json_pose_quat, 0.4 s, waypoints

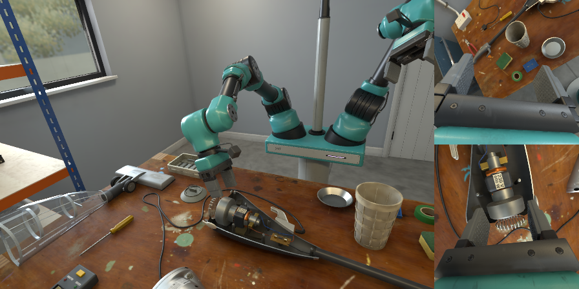R 829 -103 140, 15 40 -90, 99 -9 13, 60. L 525 298 409, 75 -11 -66, -56 -64 -53, 94. Camera 1312 214 540, -76 -50 -41, -51 85 -11
{"right": {"position": [0.829, -0.103, 0.140], "rotation": [0.094, -0.710, -0.670, -0.197], "gripper": 0.060}, "left": {"position": [0.525, 0.298, 0.409], "rotation": [0.129, -0.816, 0.403, -0.395], "gripper": 0.094}}

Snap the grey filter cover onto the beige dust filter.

{"right": {"position": [0.805, -0.186, 0.149], "rotation": [-0.078, -0.729, -0.647, -0.208], "gripper": 0.043}}
